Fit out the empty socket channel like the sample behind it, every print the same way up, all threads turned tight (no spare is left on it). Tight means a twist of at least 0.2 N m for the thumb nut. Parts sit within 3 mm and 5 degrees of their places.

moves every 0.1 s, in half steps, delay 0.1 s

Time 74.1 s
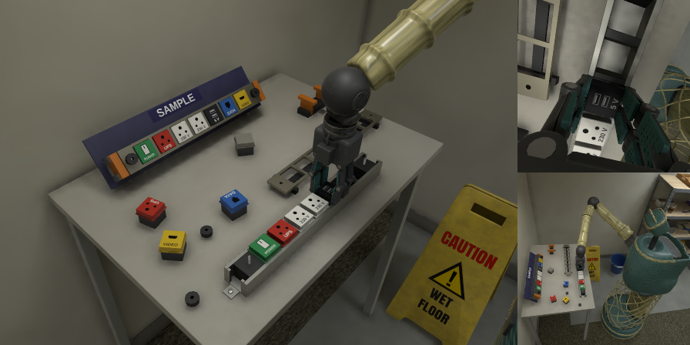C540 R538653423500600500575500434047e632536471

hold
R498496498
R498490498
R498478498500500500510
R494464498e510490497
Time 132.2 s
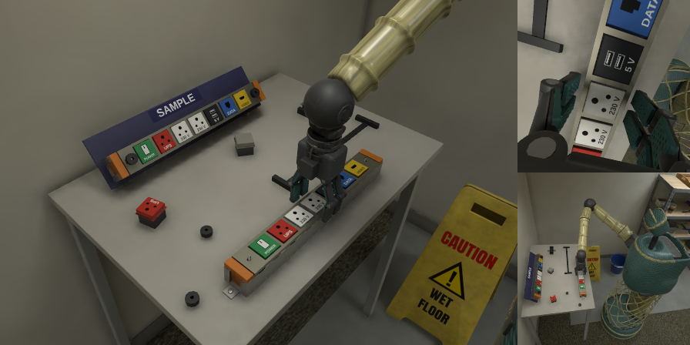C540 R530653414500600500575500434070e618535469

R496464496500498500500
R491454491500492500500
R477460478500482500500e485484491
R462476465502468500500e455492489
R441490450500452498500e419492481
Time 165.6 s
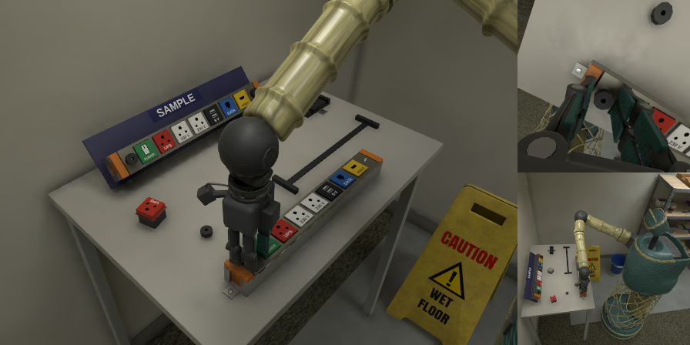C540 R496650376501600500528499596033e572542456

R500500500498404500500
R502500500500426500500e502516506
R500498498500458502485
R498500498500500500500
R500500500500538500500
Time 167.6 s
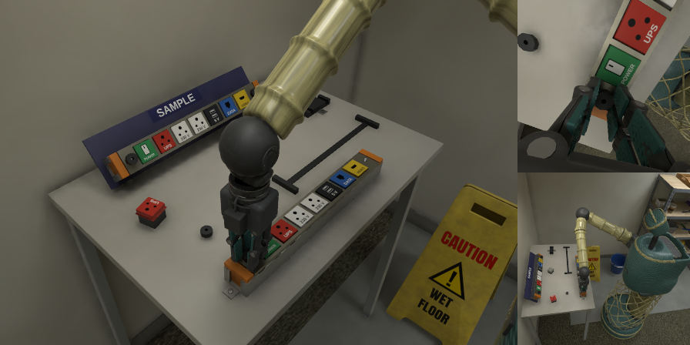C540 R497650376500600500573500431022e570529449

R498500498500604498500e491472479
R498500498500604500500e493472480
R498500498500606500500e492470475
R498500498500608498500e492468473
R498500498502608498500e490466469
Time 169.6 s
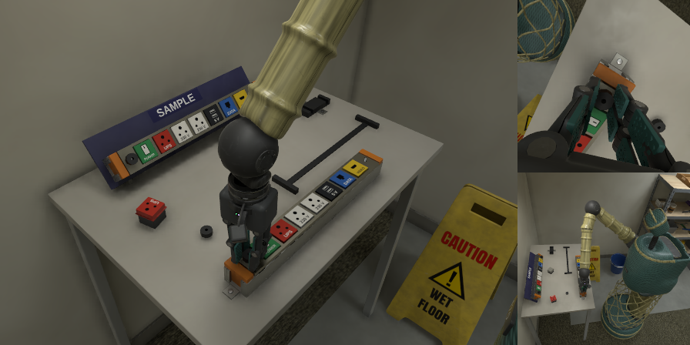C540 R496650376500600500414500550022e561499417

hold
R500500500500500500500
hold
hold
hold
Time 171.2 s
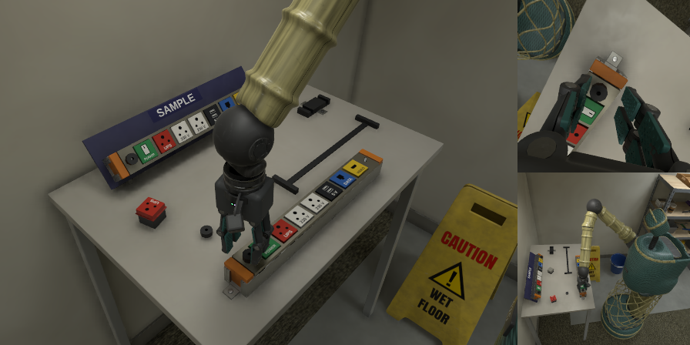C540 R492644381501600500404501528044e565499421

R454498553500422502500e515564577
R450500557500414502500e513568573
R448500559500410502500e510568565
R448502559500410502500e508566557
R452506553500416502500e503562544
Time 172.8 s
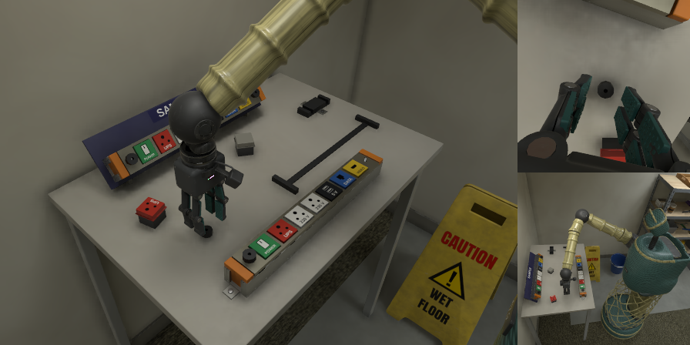C540 R474655402500600500434500425044e564531446

hold
R500502498
R500510498
R500520498500502500500
R500528498
R500532496498502500500
R500526496
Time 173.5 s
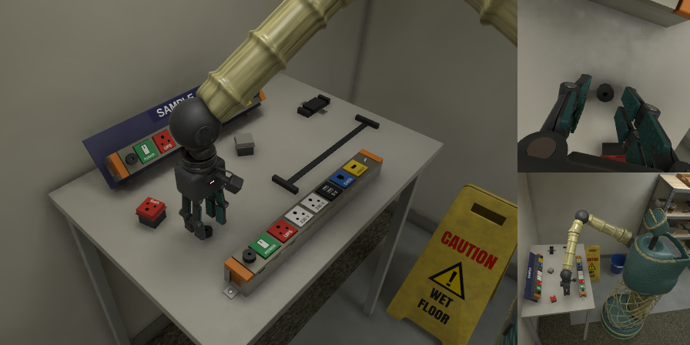C540 R474659402500600500434500425044e562533445

R500518498500502500500
R500508498
R500502498
hold
R500500500500500500474
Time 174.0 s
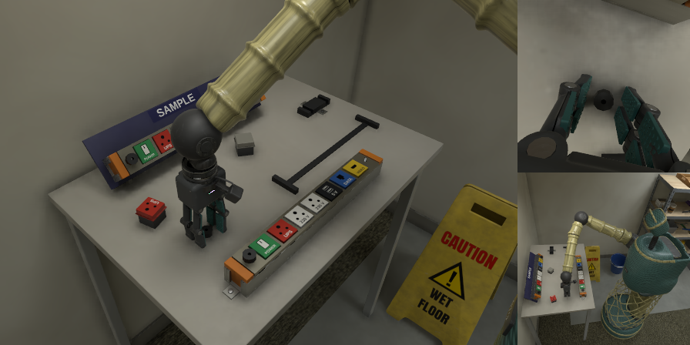C540 R474663401500600500433500426044e561534445

hold
hold
hold
hold
R500498500500500500494
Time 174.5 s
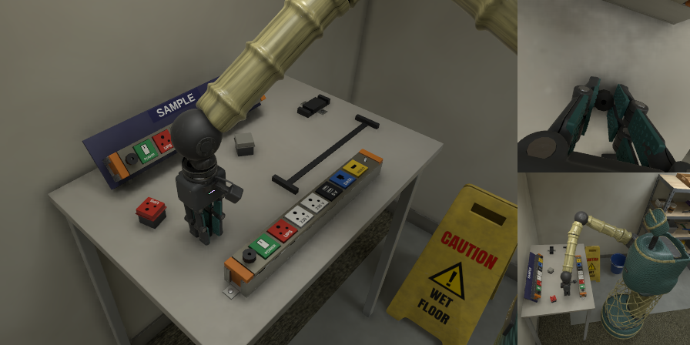C540 R474663401500600500433500426022e561534445

hold
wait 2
R500494500
R500482500e510494505
R500460498e516484505
R502442500e522472501
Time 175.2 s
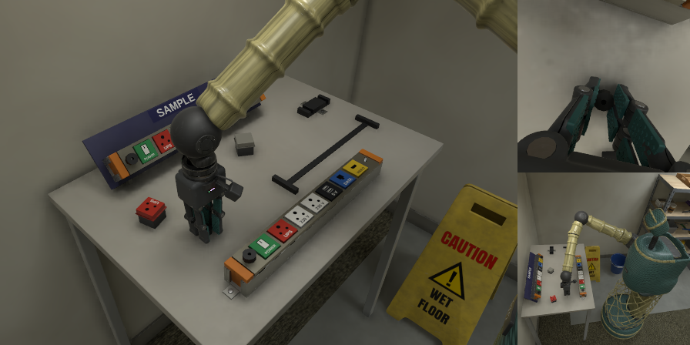C540 R474660401500600500433500426022e563532445

R508434503500492500500e530466504
R516436507500482500500e537472510
R533456518500466500500e548484525
R550476527500448500500e560500538
R570490537500428500500e575510549
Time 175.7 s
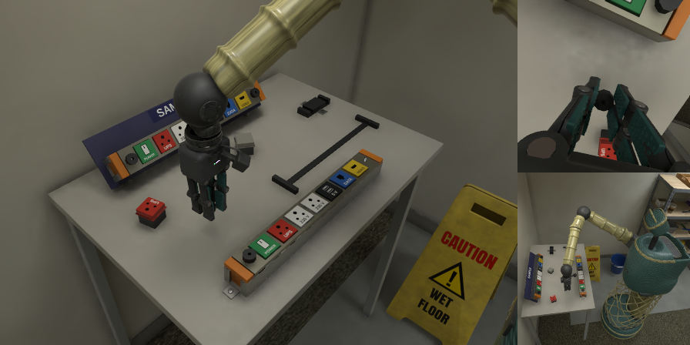C540 R479646404500600500448500415022e575526450

R585498544500414500500e591518556
R593500548500406500500e601522557
R595500550500402500500e605524553
R593500548500402500500e607524547
R591500546500404500500e608526541
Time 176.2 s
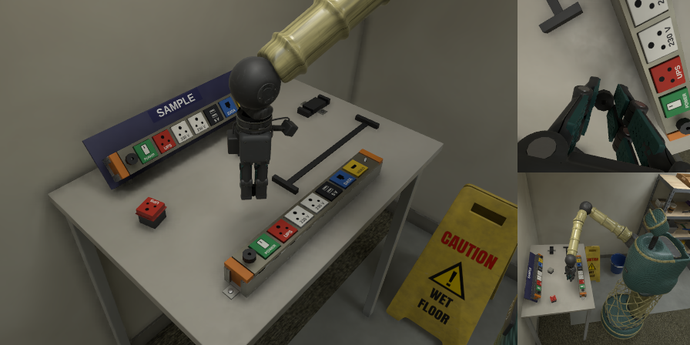C540 R503645417499600500529500404022e602532465

R591500546500404500500e610528535
R591500548500404500500e612528529
R589500548502406500500e611528523
R587500546502408500500e611530517
R585500544500410500500e612534511
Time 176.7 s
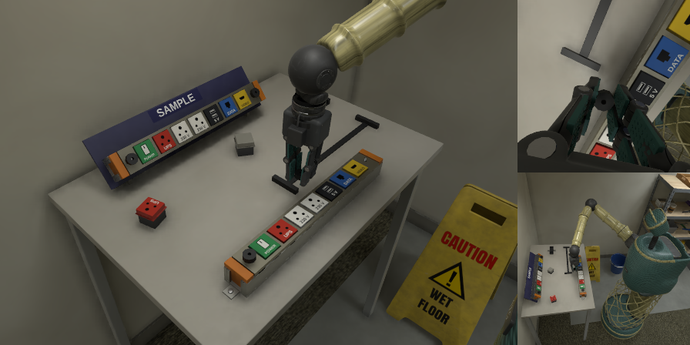C540 R527645429499600500593501462022e634540472

R583500544500412498500e606532505
R583500544502412500500e606536499
R581500541502412500500e612544497
R581500541502414500500
R575500541500420498500
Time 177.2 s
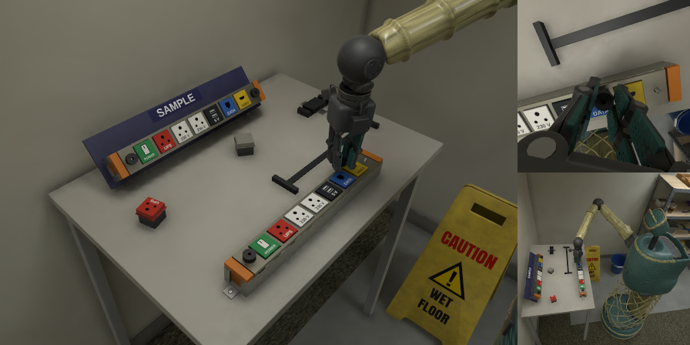C540 R550645441499600500590501543022e665552472

R568500536500428498500
R550500527500444500500
R533500516502464500500
R517500509502480498500
R506502504
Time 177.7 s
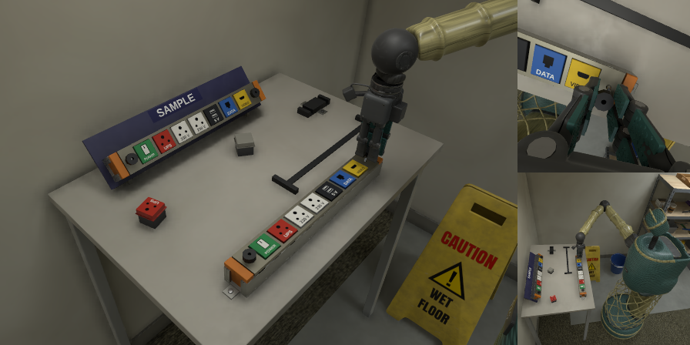C540 R565645449499600500557501582022e681560469

R500502500500498500500
hold
R500500500500500500500
hold
hold
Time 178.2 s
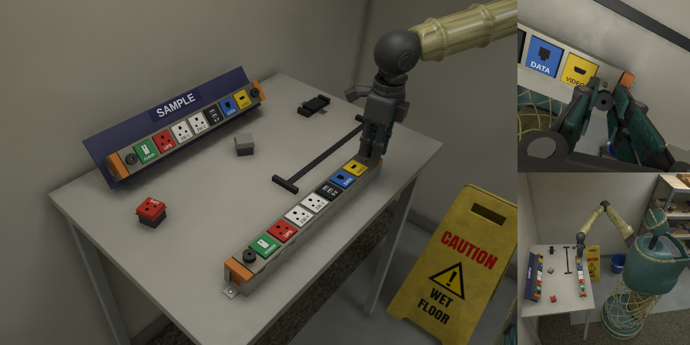C540 R565646449500600500556500583022e681560469

hold
R500498498
R500498496
hold
R498498498
hold
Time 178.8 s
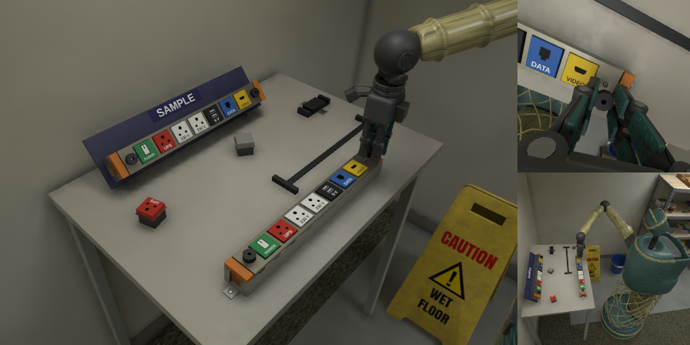C540 R565646449500600500556500583022e681560469

hold
hold
R496502502
R492504503
R490504503
R492504503
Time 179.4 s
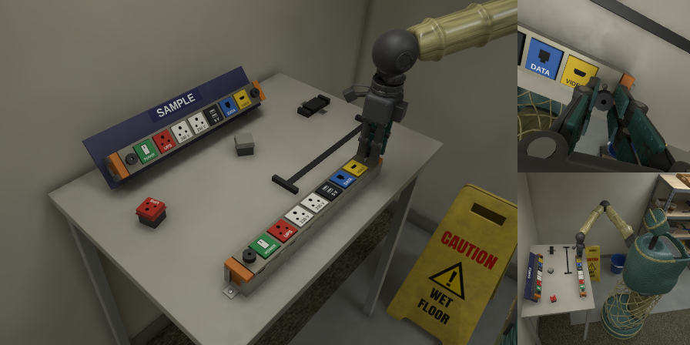C540 R564646450500600500556500583022e679559469

R492504503
R494504504
R496504502
R498504500
R500506498e500510502
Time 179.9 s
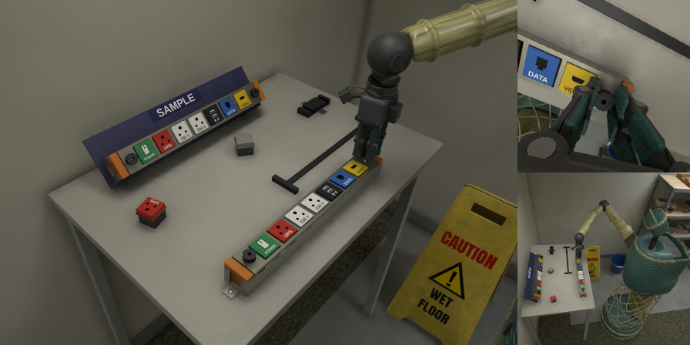C540 R562648451500600500556500583022e678558470

R500508498
R500510500
R500510500
R498508498
R498510500
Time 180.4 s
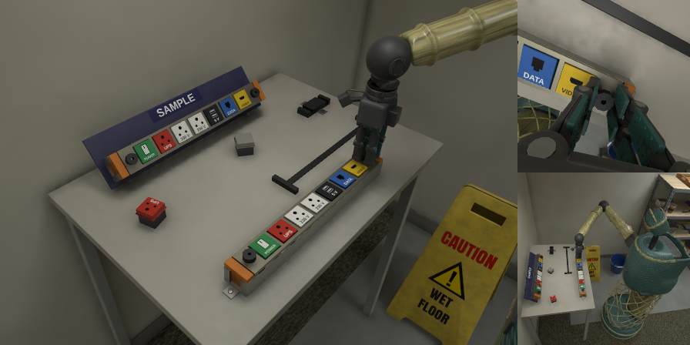C540 R563650451500600500556500583022e677560470

R498514500
R498500500
hold
hold
hold
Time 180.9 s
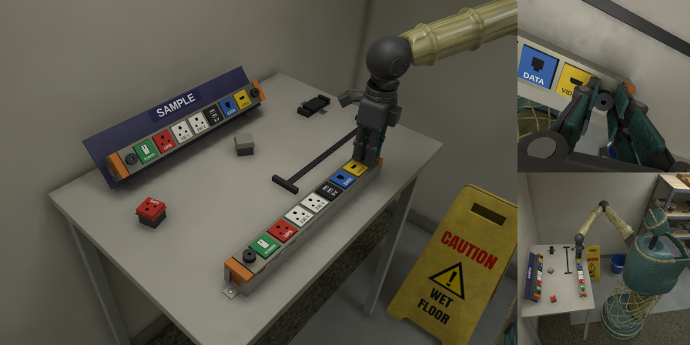C540 R563650451500600500556500583022e677560470

hold
hold
R498500500500518500500
R498500500500540500500
R498500500500566500500
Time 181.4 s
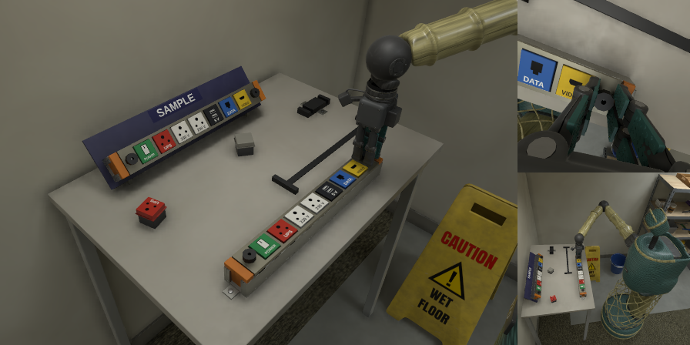C540 R563650451500600500567500575022e677559470

R498500500500588498500
R498500500500600498500e498502502
R498500500500602498500
R498500500500602498500
R498500500500602498500
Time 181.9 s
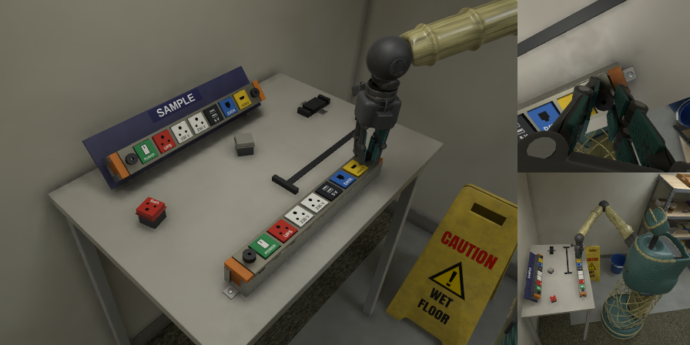C540 R563650451499600500599501486022e677559470

R498500500500602498500e498500500
R498500500500602498500
R498500500498602498500
R498500500498602498500e498500502
R498500500498602498500
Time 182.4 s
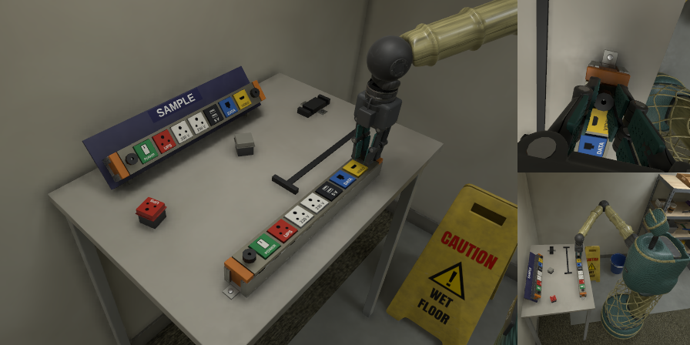C540 R563650451499600500554501416022e678559470

R498500500498600498500
R498500500498600498500e498502502
R498500500498602498500
R498500500500602500500
R498500500500602500500
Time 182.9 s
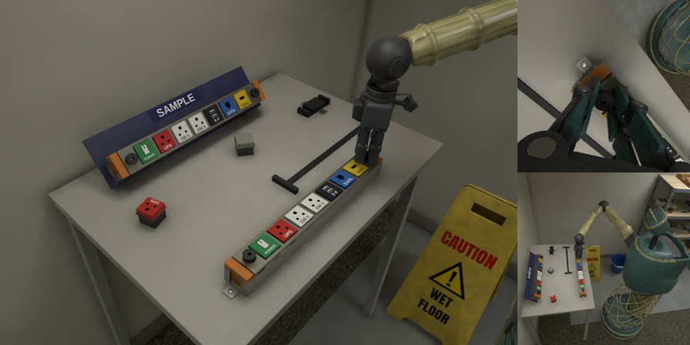C540 R563650451500600500464500407022e677559470

R498500500498602500500e502502500
R498500500500602500500
R498500500500600500500
R498500500500600500500e500504500
R498500500500602498500
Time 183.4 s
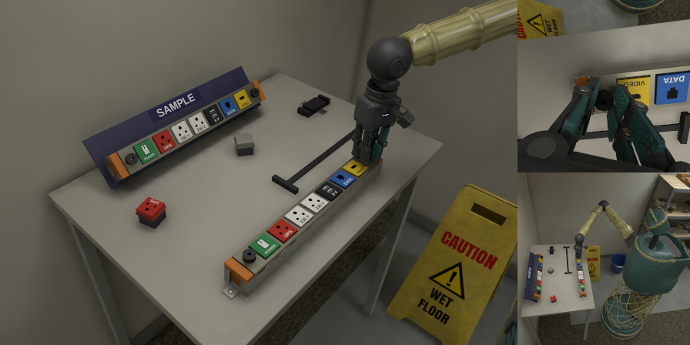C540 R563650451500600500403500475022e677559470

R498500500498602498500
R498498500498602498500
R498498500500602498500e500500500
R498498500500600498500
R498498500500584498500
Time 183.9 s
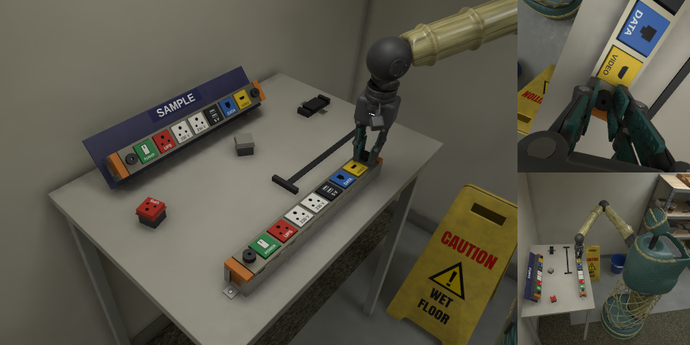C540 R563650451500600500423500564022e677559470

R498498500500560500500
R498498500500532500500
R498498500500512500500
hold
hold
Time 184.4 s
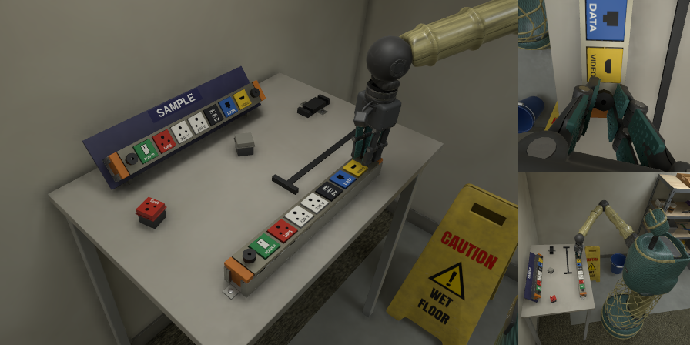C540 R563650451499600500445499584022e677558470

R498498500498482500511e500504500
R498498500498460500500
R500500500500432500500
R500500498500408500500e500504502
R500498498500398500500
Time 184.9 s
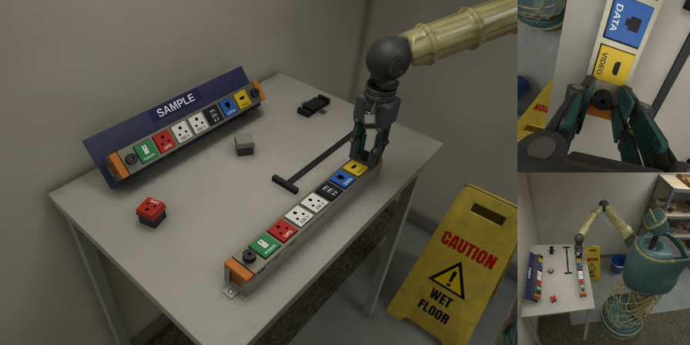C540 R562650451500600499409500541033e677559470

R500500498500398500500
R498500498500396502500
R500500498500396502500e502506500
R500500498500398502500
R500500500502398502500
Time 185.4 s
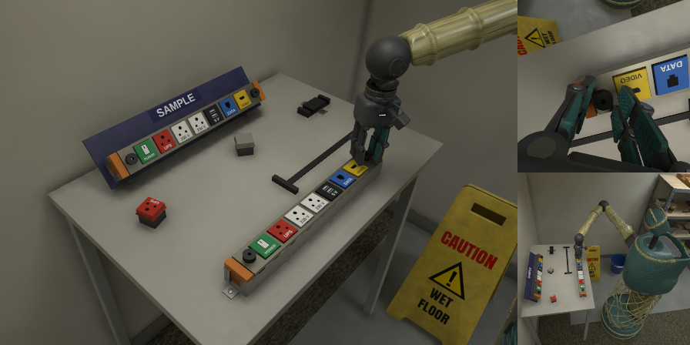C540 R563650451500600499410499457033e677559470

R500498500502396500500
R500498498500396500500e500502500
R498498498500398500500
R500500500500398502500
R498498500500398502500e502504500
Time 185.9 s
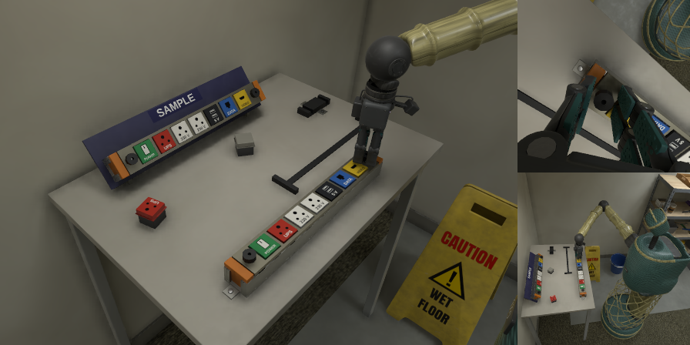C540 R563650451500600500484500401033e677559470

R500500498500398500500
R500500498502396500500
R498498498500396502500
R500498498500398502500e504502498
R500500500500398502500
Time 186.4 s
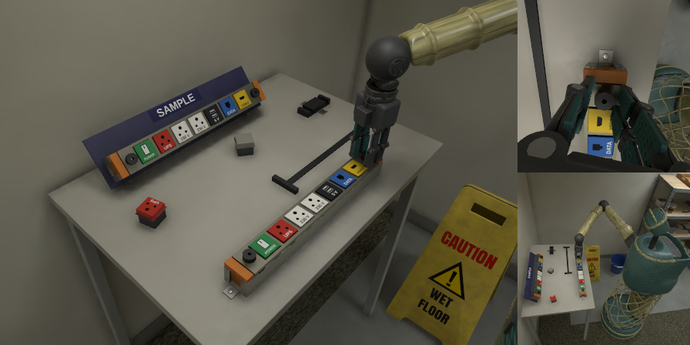C540 R562650451500600500572500431033e677559470

R500500500500396500500e502508502
R500498500500396500500
R500500498500398502500
R500500498502398502500
R500500498502396502500
